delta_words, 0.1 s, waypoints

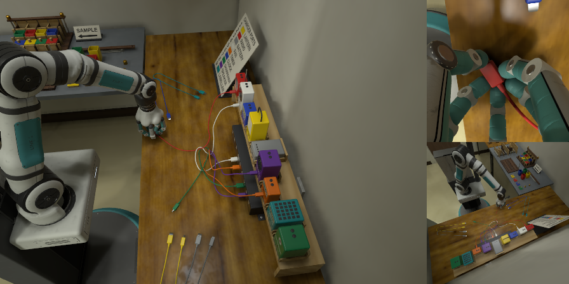R -240 890 765, -2 100 3, 72 4 -70, 26, tips 0 -30 146, 14 -4 147, 10 14 147, -10 13 147, -16 -4 147. Base. Camera 906, 1 78 63, 100 -1 0

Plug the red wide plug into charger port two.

R down 3 near 1 tipaway 0 close 7t500500500i500500499m496495500r504495500l500500499 B500500500
